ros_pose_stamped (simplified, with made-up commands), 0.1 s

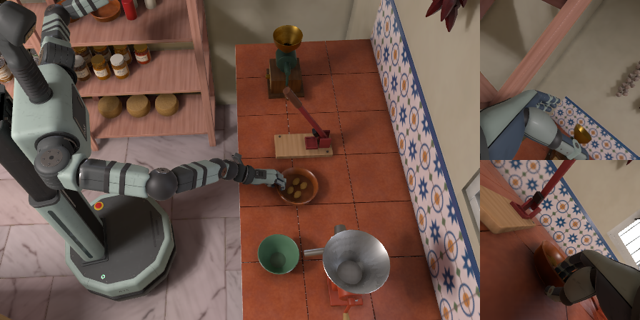R 716 -241 28, 44 -13 -89, 86 -23 46, 22, tips 12 22 105, 18 57 105, 3 57 105, -10 57 102. L 525 456 371, 59 -80 4, -80 -59 -8, 81, tips 13 10 103, 18 -89 104, 3 -89 105, -11 -90 102. Camera 465 -966 1413, 9 52 -85, 98 -22 -3
right_pose: {position: {x: 0.7157, y: -0.2406, z: 0.0284}, orientation: {x: 0.772, y: 0.590, z: 0.141, w: 0.191}}
right_gripper: {position: 0.0221}
right_thumb: {thumb_x: 0.0124, thumb_y: 0.0222, thumb_z: 0.1046}
right_index: {index_x: 0.0176, index_y: 0.0567, index_z: 0.1054}
right_middle: {middle_x: 0.0034, middle_y: 0.0570, middle_z: 0.1054}
right_ring: {ring_x: -0.0104, ring_y: 0.0574, ring_z: 0.1023}
left_pose: {position: {x: 0.5253, y: 0.4561, z: 0.3709}, orientation: {x: 0.606, y: -0.338, z: 0.655, w: 0.299}}
left_gripper: {position: 0.0806}
left_thumb: {thumb_x: 0.0126, thumb_y: 0.0103, thumb_z: 0.1033}
left_index: {index_x: 0.0178, index_y: -0.0890, index_z: 0.1043}
left_middle: {middle_x: 0.0033, middle_y: -0.0895, middle_z: 0.1053}
left_ring: {ring_x: -0.0106, ring_y: -0.0901, ring_z: 0.1021}

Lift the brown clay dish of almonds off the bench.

right_pose: {position: {x: 0.7167, y: -0.2409, z: 0.0234}, orientation: {x: 0.772, y: 0.590, z: 0.142, w: 0.191}}
right_gripper: {position: 0.0215}
right_thumb: {thumb_x: 0.0121, thumb_y: 0.0221, thumb_z: 0.1049}
right_index: {index_x: 0.0176, index_y: 0.0563, index_z: 0.1057}
right_middle: {middle_x: 0.0034, middle_y: 0.0564, middle_z: 0.1059}
right_ring: {ring_x: -0.0105, ring_y: 0.0574, ring_z: 0.1023}
left_pose: {position: {x: 0.5250, y: 0.4560, z: 0.3711}, orientation: {x: 0.606, y: -0.338, z: 0.655, w: 0.298}}
